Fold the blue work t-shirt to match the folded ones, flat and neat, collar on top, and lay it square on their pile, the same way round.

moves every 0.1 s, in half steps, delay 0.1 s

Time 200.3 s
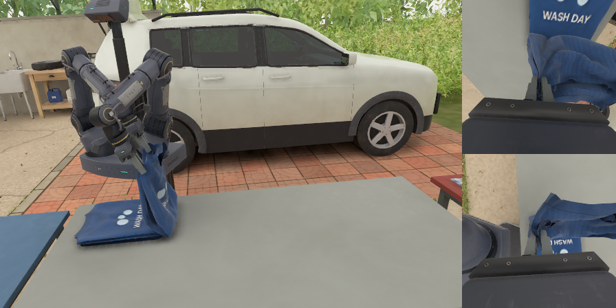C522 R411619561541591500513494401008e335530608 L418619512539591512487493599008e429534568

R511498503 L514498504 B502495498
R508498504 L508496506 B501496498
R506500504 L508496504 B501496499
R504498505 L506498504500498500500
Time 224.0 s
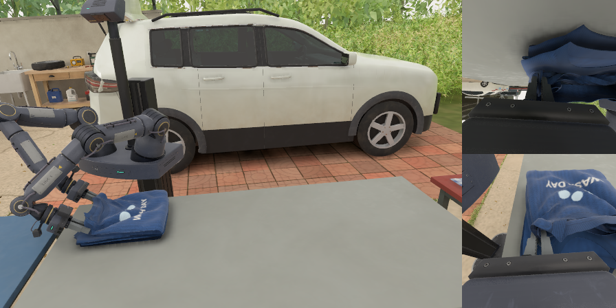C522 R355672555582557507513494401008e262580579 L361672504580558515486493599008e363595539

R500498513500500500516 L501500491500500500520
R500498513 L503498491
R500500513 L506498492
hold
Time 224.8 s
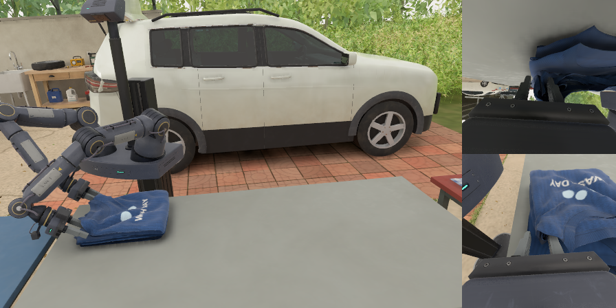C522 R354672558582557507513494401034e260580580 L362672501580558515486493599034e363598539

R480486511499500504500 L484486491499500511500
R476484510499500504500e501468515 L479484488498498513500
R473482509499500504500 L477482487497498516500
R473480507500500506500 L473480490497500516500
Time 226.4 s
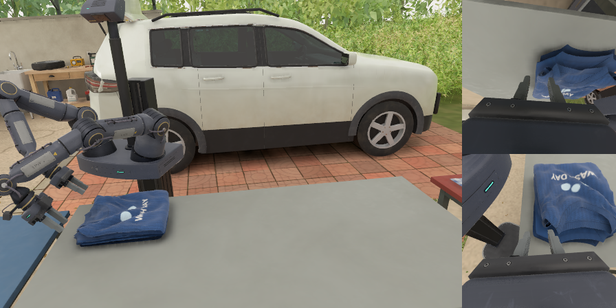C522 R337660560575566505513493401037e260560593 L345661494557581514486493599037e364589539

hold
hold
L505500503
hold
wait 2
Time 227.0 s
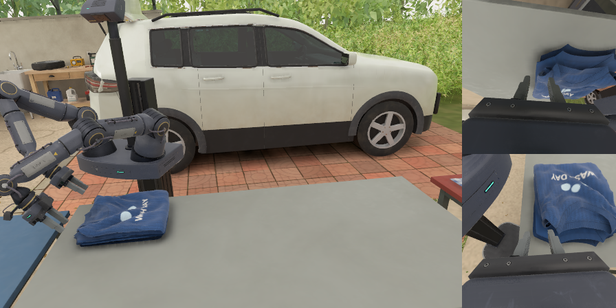C522 R337660560575566505513493401037e260560593 L345661494557581514486493599037e365589539

R510496499501500502496 L510496505500500500496
R521494495501500502490 L518494511500500500490
R533492491 L530494515
R540490489500500500482 L539494521499500498481e539462491
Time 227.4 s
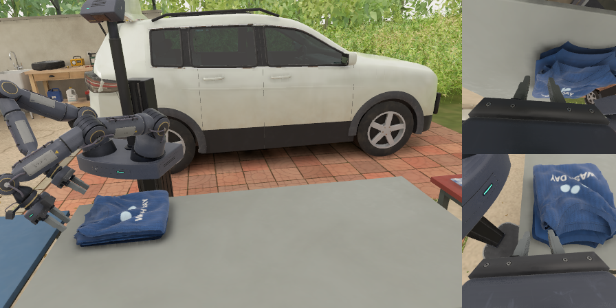C522 R339660560574567506513494401037e261559592 L347660495558581514486493599037e366587539

R547490484 L546492523
R550490485500500500487 L548492524499500498488
R546492487 L546494523501500497500
R539496491498500501490 L539496521501500497491
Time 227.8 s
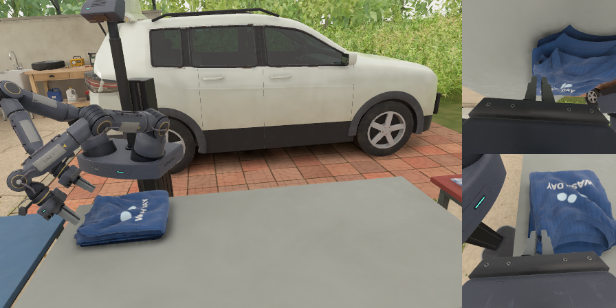C522 R348658556574567506513494401010e266559587 L357659500559580514486494599009e375577537

R530498494 L530496515
R522500497 L523498511499500498500
R511508501 L515506508
R506518504 L510516505
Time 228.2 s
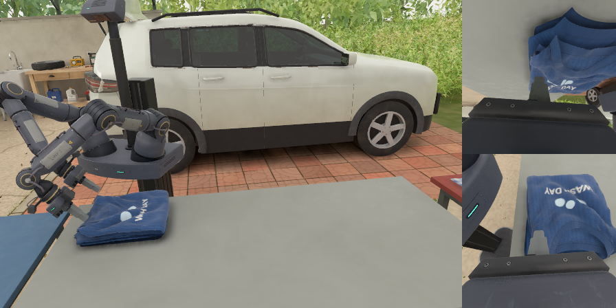C522 R354658555574567506513494401000e270560584 L362659502560579514486494599000e379573537

R503528508 L506526504
R501534508e497528484 L503534503
R499536511e495530485 L501536502
R496534512e492530488 L500532500
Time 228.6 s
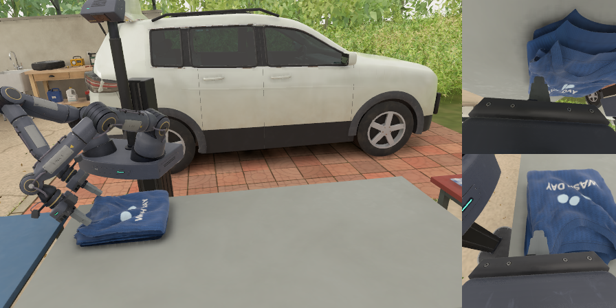C522 R354664556574567506513494401000e269564581 L363665503560579514486493599000e379575536

R494532515e489530491 L497530497500500500500
R492530515e487528494 L494530494
R490526514e488524496 L493526492
R492522513e489520497 L494520494
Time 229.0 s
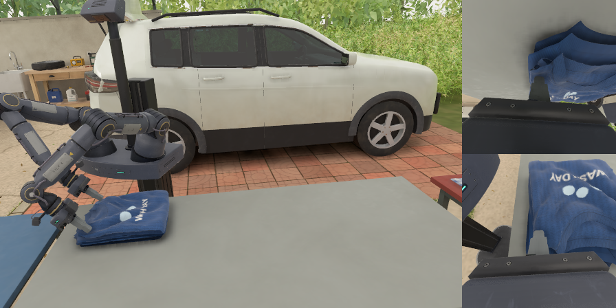C522 R353671558574567505513494401000e267570580 L362672502560579514486493599000e377580535

R493518511500500500500e489516499 L494516496
R494512508e495514497 L495510497
R497506505e497506499 L497504499
Re501502497
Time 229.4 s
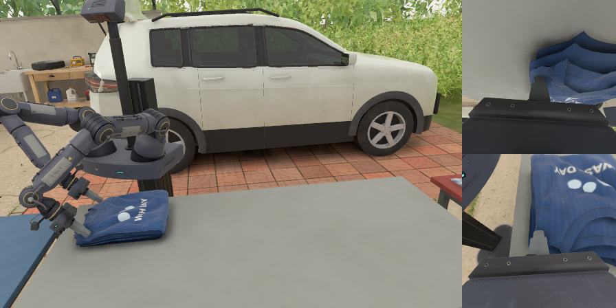C522 R351674560574567506513494401000e265574579 L361675500560579514486493599000e375585535

hold
L501498502
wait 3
L498498501
hold
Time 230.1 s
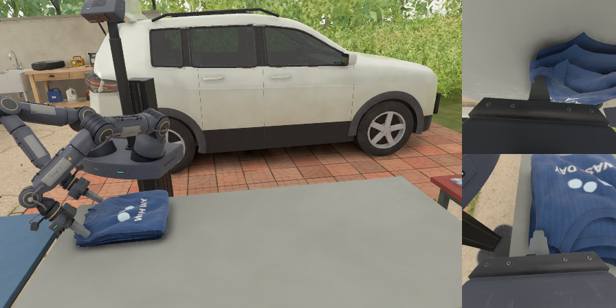C522 R351674560574567506513494401000e265574579 L361675500560579514486493599000e375585535

hold
hold
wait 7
R501504502 L501504502
R501506502 L501506502
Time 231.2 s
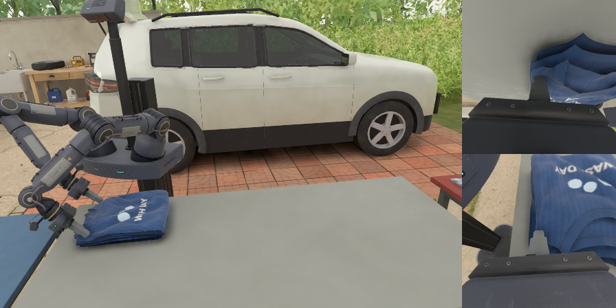C522 R351674560574567506513494401000e265574579 L360675500560579514486493599000e375585535

L503506501
R501502502
hold
hold
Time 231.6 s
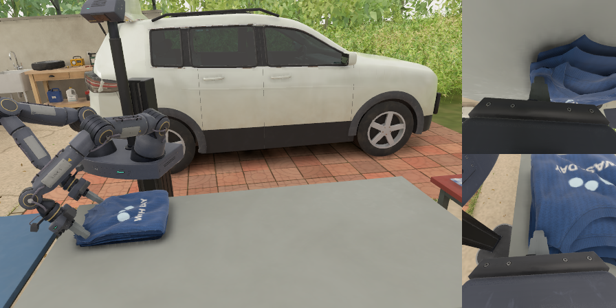C522 R351675560574567506513494401000e265575579 L361676500560579514486493599000e375586535

hold
R501494502 L501494502
R501490502 L501490502
R501486502 L501484502
R503482501 L501480502
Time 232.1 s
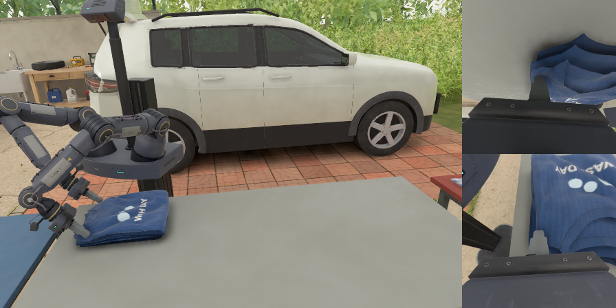C522 R351674560574567505513494401000e265574579 L361675500560579514486493599000e375585535

R501476502 L501476502
R501470502 L499472503
R496468501 L496468501
R496466499 L496466501
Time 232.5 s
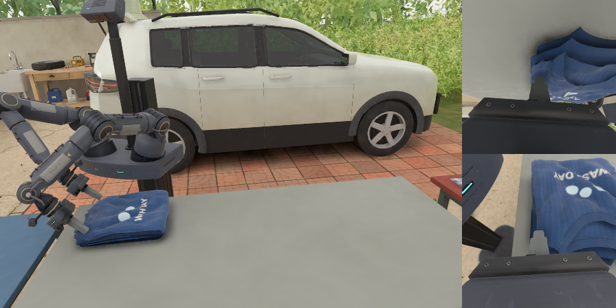C522 R351669560574567506513494401000e265570581 L360670500560579514486493599000e375582535

R492466501 L494464500
R492466501 L492466501
R492470501 L490468501
R492474501 L492474503
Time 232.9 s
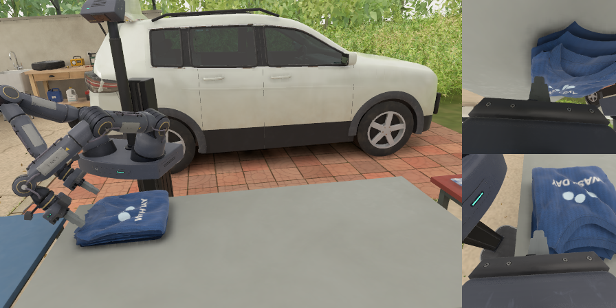C522 R349662560574567505513494401000e265563585 L358663500560579514486493599000e375578536

L496484501
R499494503
hold
hold
L510494509499500503510
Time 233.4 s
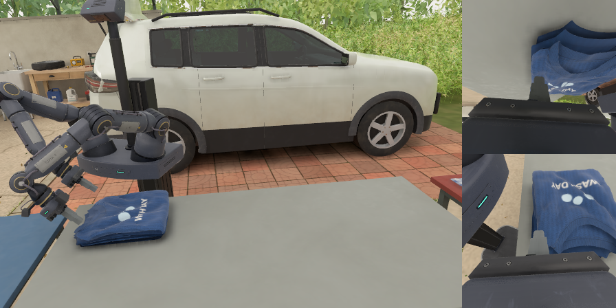C522 R348660560574567506513494401000e265560587 L357661500560579514486493599000e375577537

L519490519498500507511
L533486529496500512500
L542486537495500516522
L548486543494498521500
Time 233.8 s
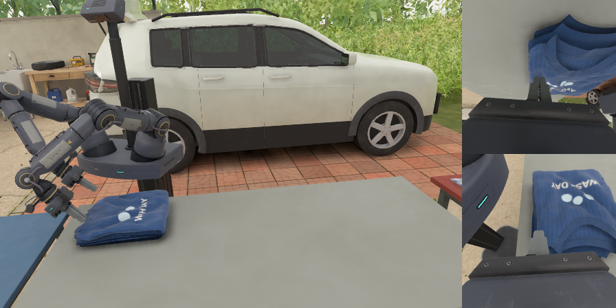C522 R348660560574567506513494401000e265560587 L361659503557581513486494599009e380571538

L552488548493498523511
L553490550494498525500e590438523
L553492550494500525512
L549496547494498525500
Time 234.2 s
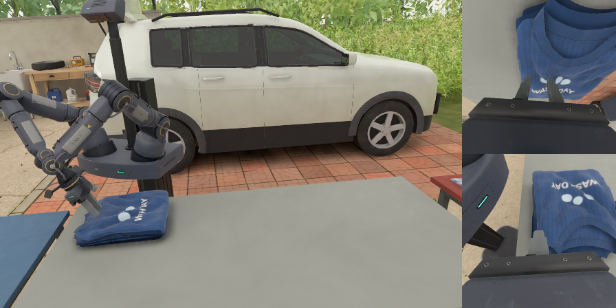C522 R348660560574567506513494401000e265560587 L371657512543590509486497599033e397556542

L544500542494498525505
L541502541494498525500
L539506540494500527500
L536516539494500527500
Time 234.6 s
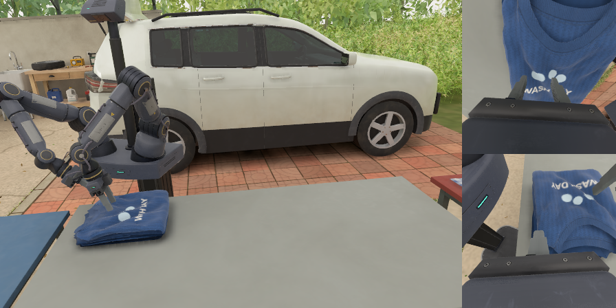C522 R348660560574567506513494401000e265561587 L381657521526597504486499599050e413546549

L534526537497500528500
L524532528496500527500
L514534516497500522500
L506534511498500513500
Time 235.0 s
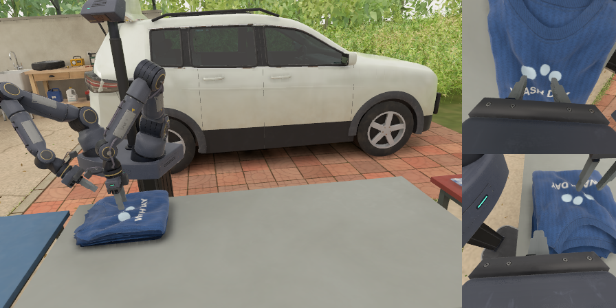C522 R349660560574567506513494401000e265561587 L387662528506600501486500599050e425543555

L502534506500500506500
L501534502
L500534500
L499528503
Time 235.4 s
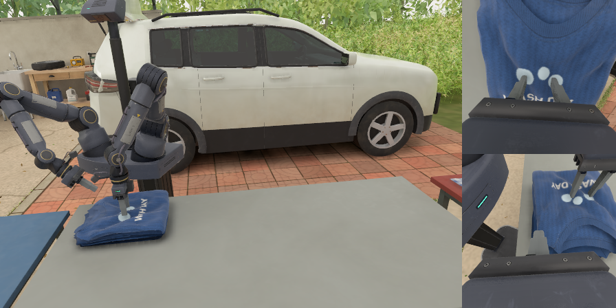C522 R349660560574567506513494401000e265561587 L388670529499600500486499599050e426546552

L501524502
L501518502
L501514502
hold
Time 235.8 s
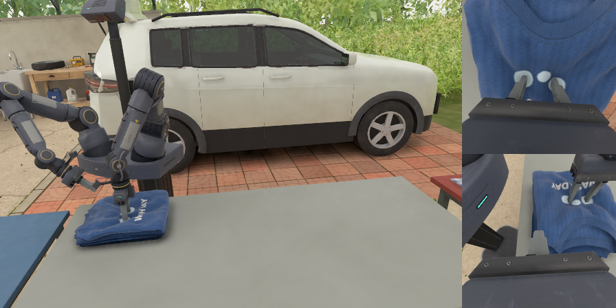C522 R349660560574567506513494401000e265560587 L388675529500600500486499599050e424549548

L501502502
hold
hold
L501492502
L501484502
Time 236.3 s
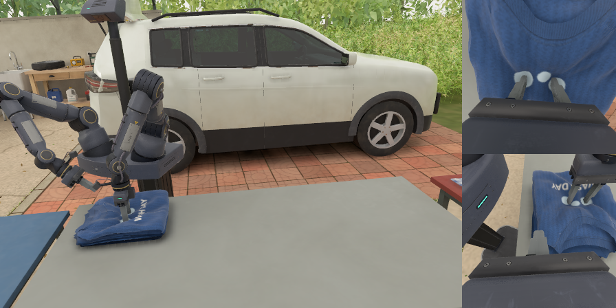C522 R349660560574567506513494401000e265561587 L388676529500600500486499599050e423550548

L501474502
L499468503
L499460503
L501458502
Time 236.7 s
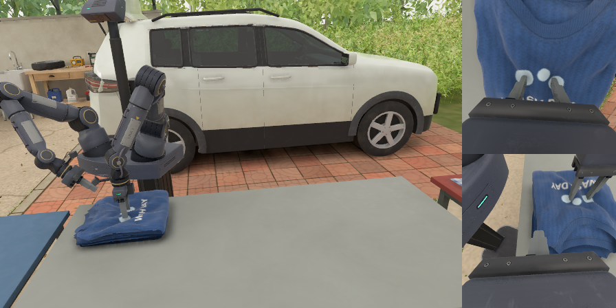C522 R349660560574567506513494401000e265561587 L388670529500600500486500599050e425547551

L510462499
L520466496500500500504
L542470488
L563472481500500500506
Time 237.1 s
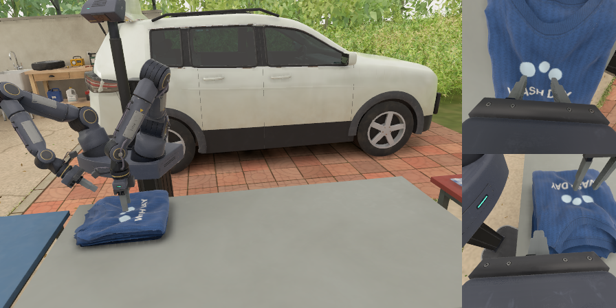C522 R349660560574567506513494401000e265561587 L391663528500600500486500599050e429543556

L575480479
L575488479500500500506
L573498480
L567502480
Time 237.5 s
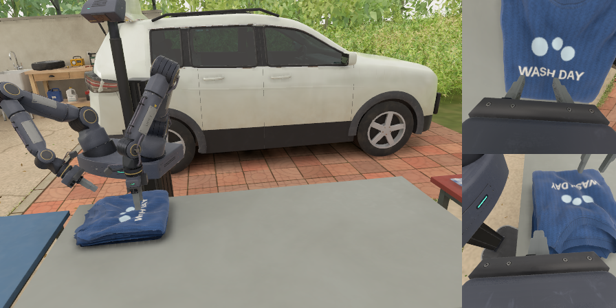C522 R349660560574567506513494401000e265561587 L406659523499600501486499599058e436541563

L558506483
L548508486
L537510490
L527508493500500500503e516512497
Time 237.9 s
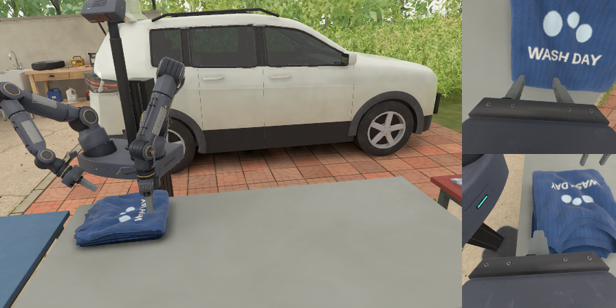C522 R349660560574567506513494401000e265561587 L417661519500600501486499599058e441542564

L514504497e512508498
hold
hold
hold
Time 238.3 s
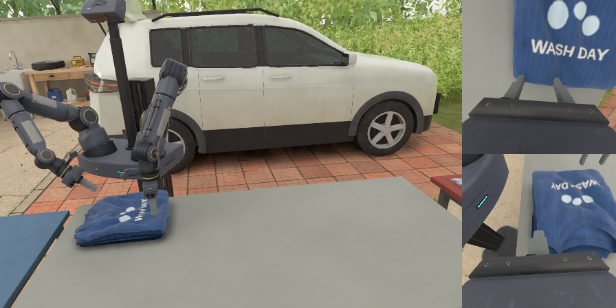C522 R349660560574567506513494401000e265560587 L420662519499600501486499599061e444544564

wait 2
L498508501
L496518501
L496526501
L499530503
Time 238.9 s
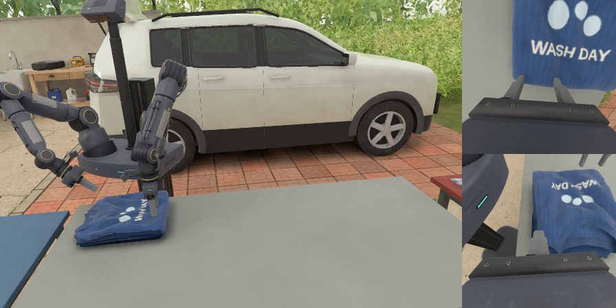C522 R349660560574567506513494401000e265561587 L420664518499600501486499599061e443545562

L499532503
L499532503
L499530503
L501526502498500501497
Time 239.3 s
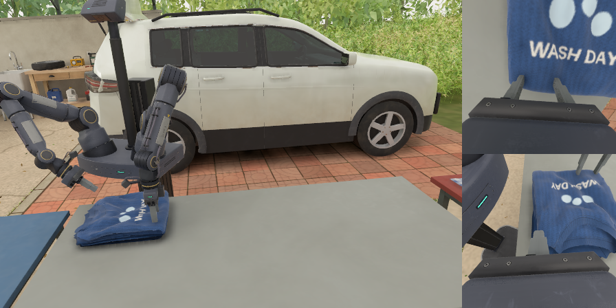C522 R349660560574567506513494401000e265561587 L419671519499600501486499599061e443548558

L499522503
L499518503
L498512501
L501508502
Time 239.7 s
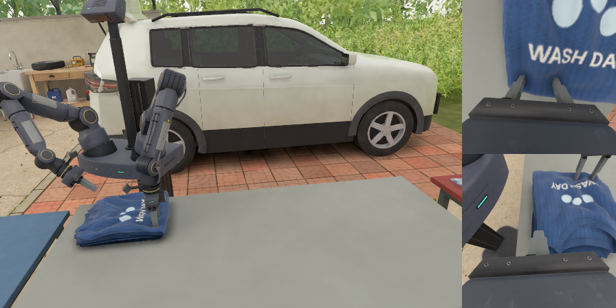C522 R349660560574567506513494401000e265560587 L419676519499600500486500599058e443551555

hold
hold
L501500502499500498503
hold
